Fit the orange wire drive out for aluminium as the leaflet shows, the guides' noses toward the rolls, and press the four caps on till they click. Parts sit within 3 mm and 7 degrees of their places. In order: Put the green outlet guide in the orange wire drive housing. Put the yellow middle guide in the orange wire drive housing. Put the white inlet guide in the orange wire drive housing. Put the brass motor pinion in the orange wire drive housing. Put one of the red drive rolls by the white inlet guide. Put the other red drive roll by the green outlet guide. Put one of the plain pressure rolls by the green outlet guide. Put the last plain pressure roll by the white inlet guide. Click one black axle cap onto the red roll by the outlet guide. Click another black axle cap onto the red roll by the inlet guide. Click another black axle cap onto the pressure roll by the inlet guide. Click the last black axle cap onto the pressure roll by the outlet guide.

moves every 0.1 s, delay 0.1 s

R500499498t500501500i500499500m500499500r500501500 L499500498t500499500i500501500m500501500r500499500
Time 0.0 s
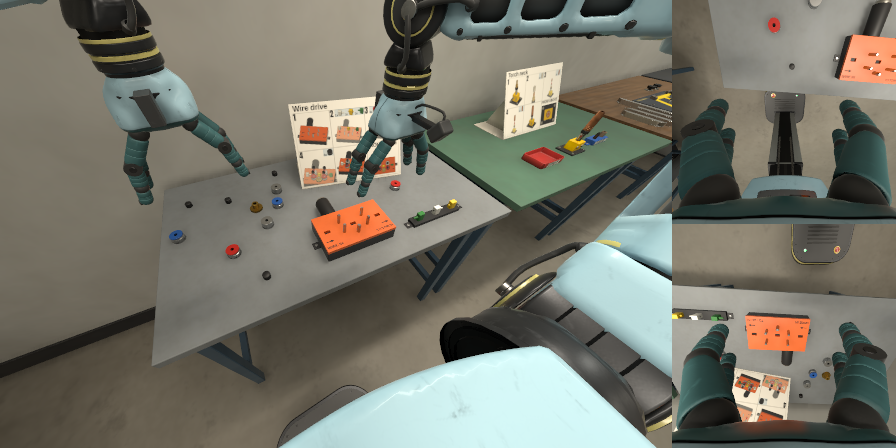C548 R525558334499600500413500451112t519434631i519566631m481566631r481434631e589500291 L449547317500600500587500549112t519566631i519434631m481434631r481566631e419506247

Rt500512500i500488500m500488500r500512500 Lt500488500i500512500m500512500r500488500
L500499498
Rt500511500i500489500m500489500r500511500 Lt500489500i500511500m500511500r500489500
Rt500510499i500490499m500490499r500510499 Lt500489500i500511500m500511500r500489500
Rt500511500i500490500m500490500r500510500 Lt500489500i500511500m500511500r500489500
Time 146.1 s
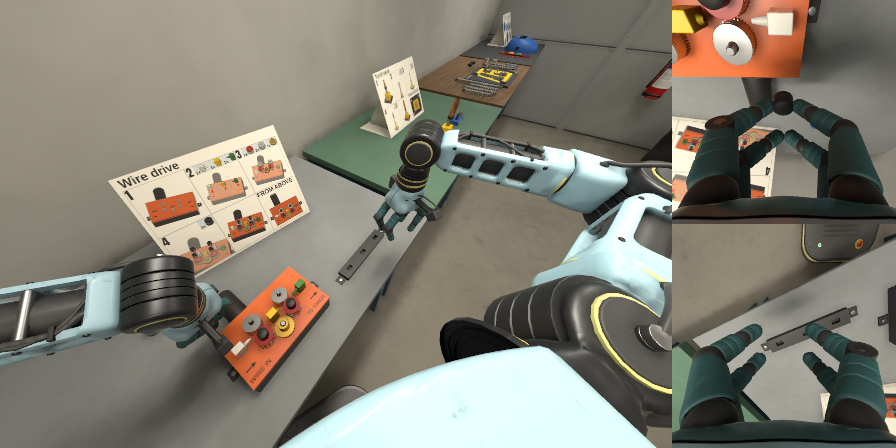C548 R539602340500600500412500452044t518470631i519530631m481530631r481471631e606548302 L440607286471593521440499420017t519516631i519483631m481493628r481508628e390537236

L542506508
L527508504
L515509502
hold
L502504499
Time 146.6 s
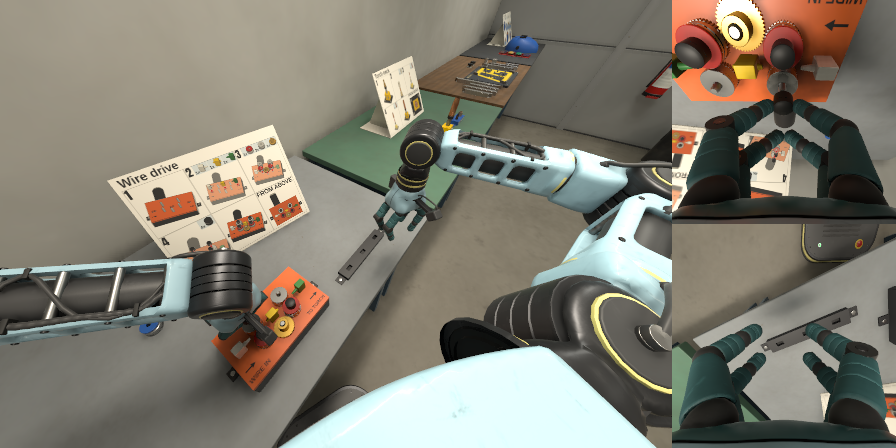C548 R539602340500600500412500452044t518470631i519530631m481530631r481471631e606548302 L453610290472594521440500420017t519516631i519483631m481493628r481508628e400538250

hold
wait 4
L499500498
L498500498
hold
hold
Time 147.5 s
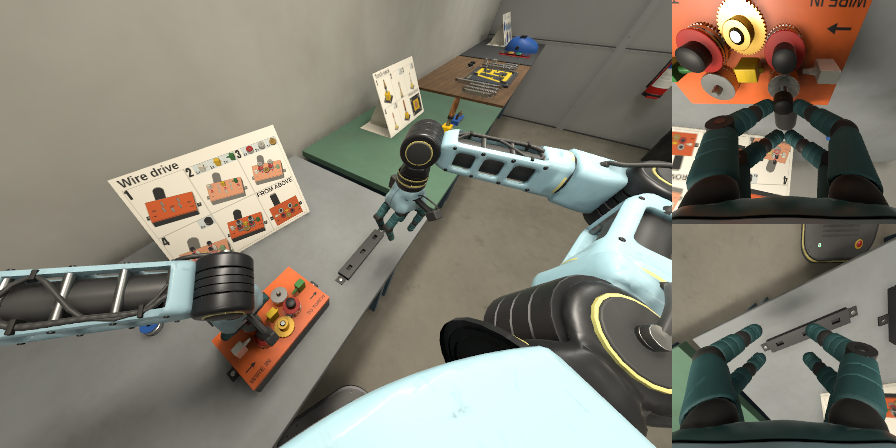C548 R539602340500600500412500452044t518470631i519530631m481530631r481471631e606548302 L453611290472594521440500420017t519516631i519483631m481493628r481508628e400539251

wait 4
L500500498
L500501499
L500503499
L500504499
L500505498
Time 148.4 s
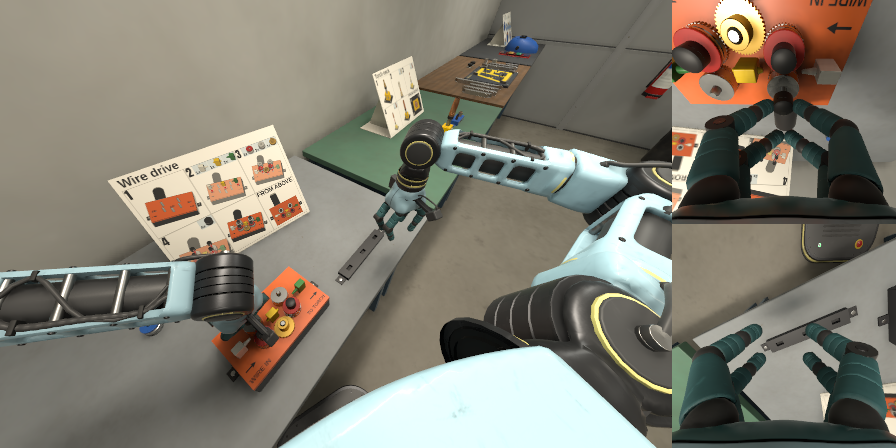C548 R539602340500600500412500452044t518470631i519530631m481530631r481471631e606548302 L453611290472594521440500420017t519516631i519483631m481493628r481508628e400539251

L500506498t500491497i500513496m500502500r500498500
L499506498t500486494i500521491m500510496r500490496
L499506499t500482492i500527487m500515492r500484492
L500506499r500486492
L500507499m500513493r500487493
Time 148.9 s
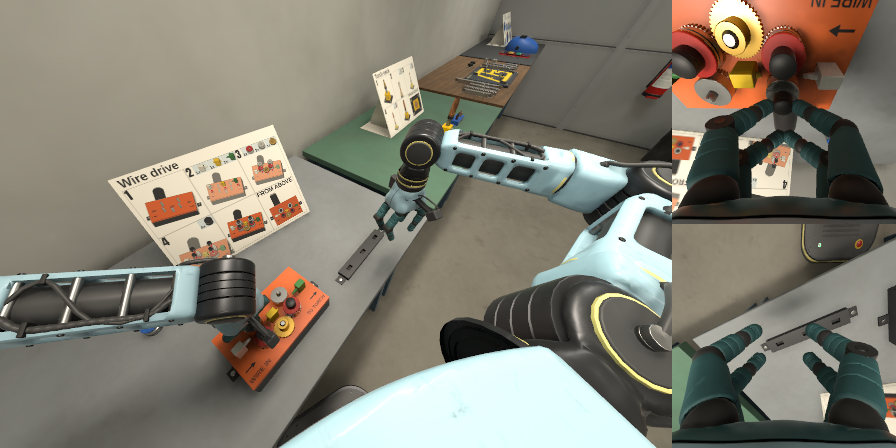C548 R539602340500600500412500452044t518470631i519530631m481530631r481471631e606548302 L453614290472594521440500420016t519515631i519483631m481495627r481506627e400540251

L500507498i500526488
L500507498r500488494
L499508498
L499509499
hold
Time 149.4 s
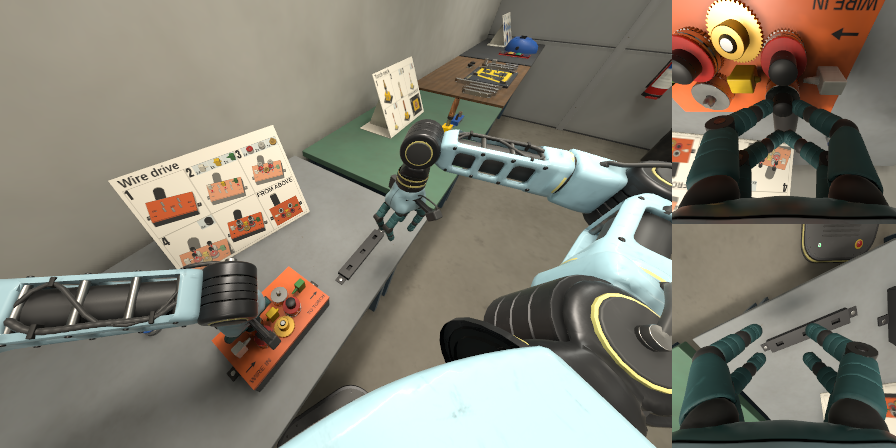C548 R539602340500600500412500452044t518470631i519530631m481530631r481471631e606548302 L453615290473594521440500420015t519514630i519483631m481495627r481506627e400541252

Lt500483493i500527487m500513493r500486493
Lt500482492i500528486m500514492r500486492
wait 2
L499503499i500529486m500516491r500485491
L499500499t500481492
L499497499r500484491
L499495499
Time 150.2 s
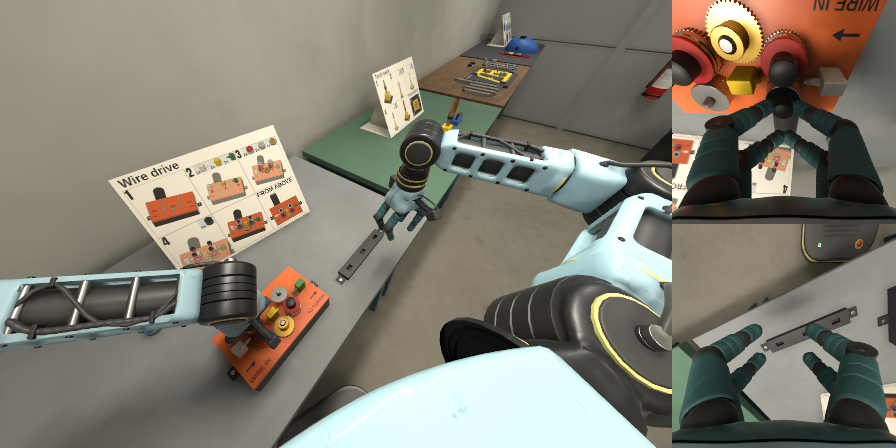C548 R539602340500600500412500452044t518470631i519530631m481530631r481471631e606548303 L453616290473594521440500420015t518514630i519483631m481495627r481506627e400542252

L499495499r500485491
hold
Lt500482492i500529486m500515492r500486492
hold
Lt500483493i500528487m500513493r500487493
Li500527487
Lt500484493m500512493r500488493
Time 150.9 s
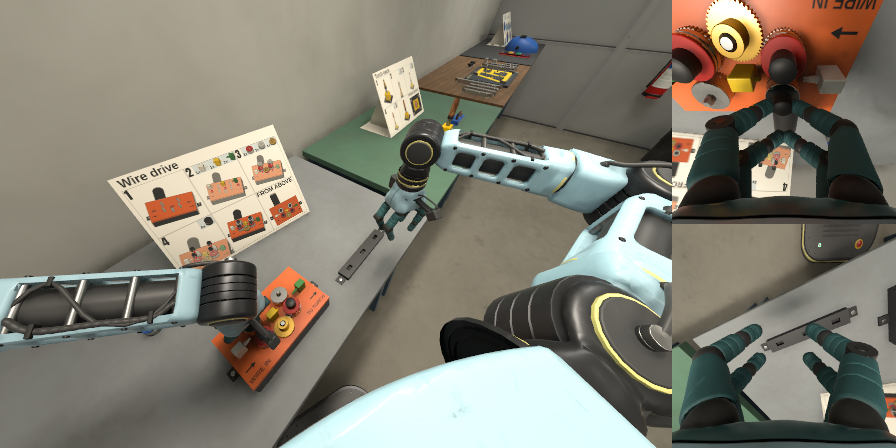C548 R539602340500600500412500452044t518470631i519530631m481530631r481471631e606548302 L453615289472594521440500420016t519515631i519483632m481495627r481506627e400541251

Li500526488m500512494r500489494
Lt500485494i500525489m500511495
Lr500490495
Lt500489496i500519492m500508496r500492496
Lt500496499i500507498m500503499r500497499
Lt500501500i500499500m500499500r500501500
Lt500503500i500497500m500497500r500503500
Lt500505500i500495500m500495500r500505500
Lt500508500i500493499m500488502r500511502
Lt500506499i500496499m500487502r500512502
Lm500489502r500511502
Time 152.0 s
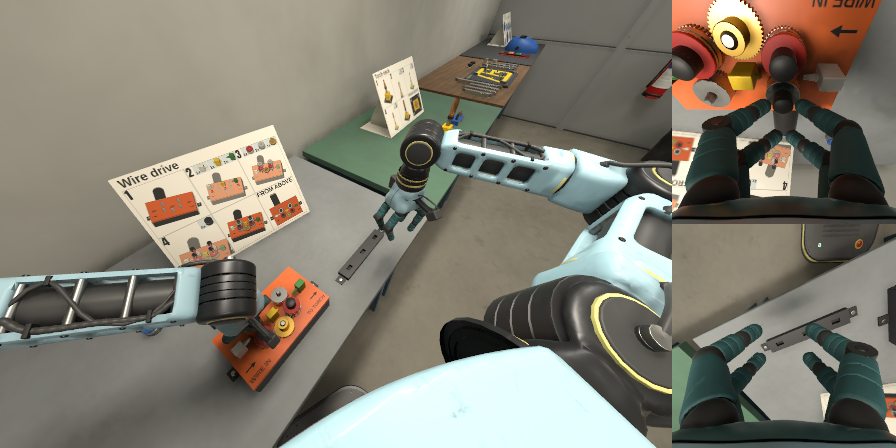C548 R539602340500600500412500452044t518470631i519530631m481530631r481471631e606548302 L453614290472594521440500420027t519520631i519478632m481489628r481511628e400541251

Lt499500500i500501500m500493502r500507502
Li500501500m500496501r500505501
Lm500497501r500503501
hold
hold
L500499499
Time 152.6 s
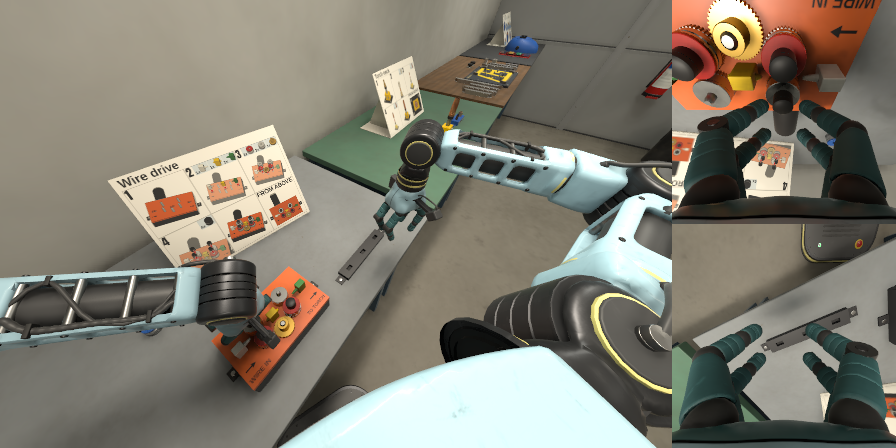C548 R539602340500600500412500452044t518470631i519530631m481530631r481471631e606548302 L453614290472594521440500420031t518523631i519476631m481477631r481523631e400541251

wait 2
L497488497500501500500
L492479496500502500500
L482479493500509500500
L471486489500515500500
L463492487500521500500
L459496485500524500500t500501500m500499500r500501500e466496445
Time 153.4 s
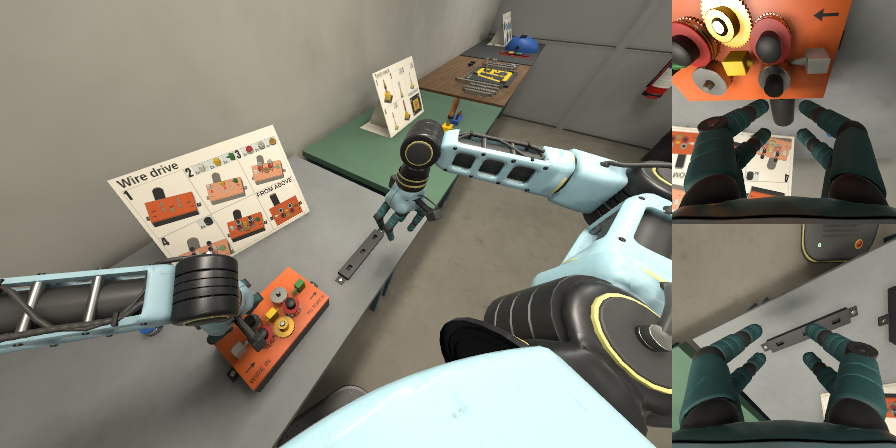C548 R539602340500600500412500452044t518470631i519530631m481530631r481471631e606548302 L449609288474594523434500425031t518523631i519476631m481477631r481523631e395538245

L458498485500525500500e470498441
L459499485500525500500
L459500486500524500500
L459502486500524501500
L458503486500525501500
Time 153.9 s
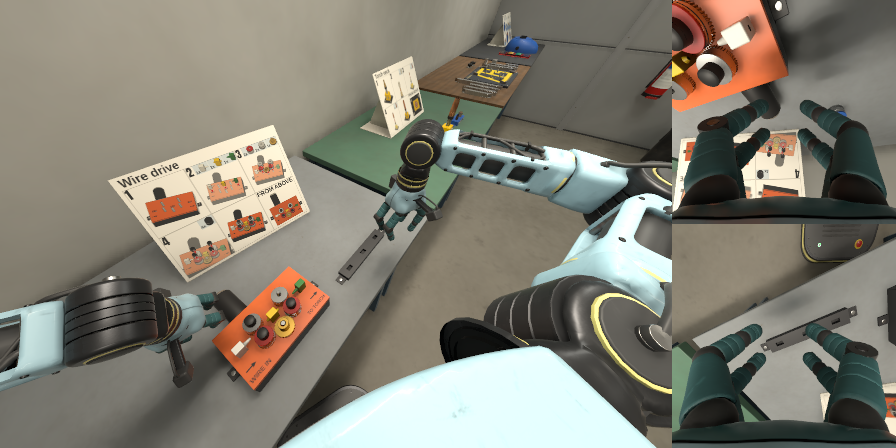C548 R539602340500600500412500452044t518470631i519530631m481530631r481471631e606548302 L433608283484594530413501450031t518524631i519476631m481476631r481524631e383538222

L458504486500525501500
L458504485500525501500
L459505486500524501500
L461505487500523500500
L464505488500521500500
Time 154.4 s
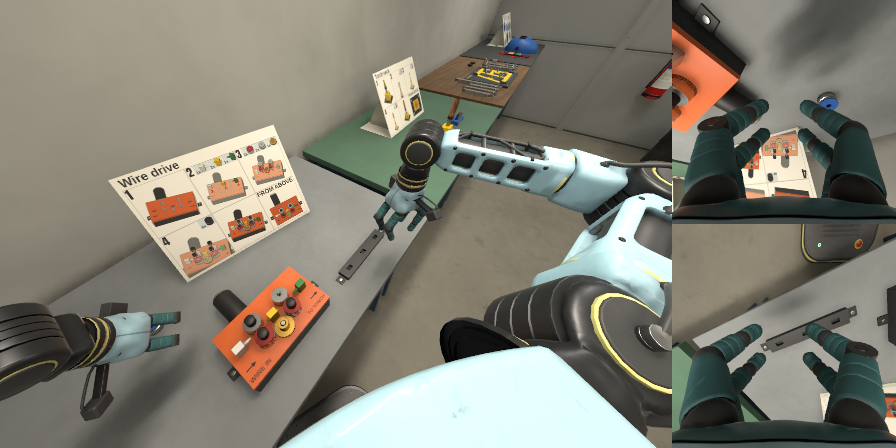C548 R539602340500600500412500452044t518470631i519530631m481530631r481471631e606548302 L417609278494594534402500482032t518524631i519476631m481476631r481524631e380544196

L471504490500515501500
L479503492500509501500
L488502495
hold
L498500499
